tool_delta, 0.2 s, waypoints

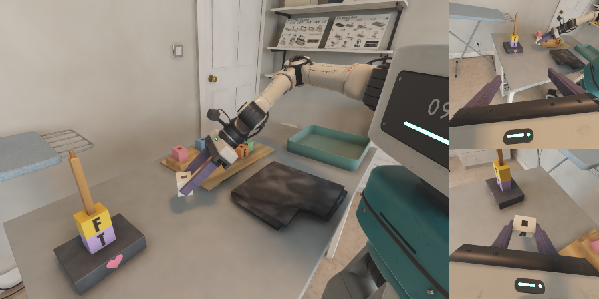R -105 352 503, -69 71 -18, -25 0 97, 53. L -17 202 -67, -27 50 82, 82 -33 47, 128. Base. Camera 1254, 1 44 90, 100 -2 0

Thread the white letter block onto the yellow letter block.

R537474475488500512486 L500500500 B500500500
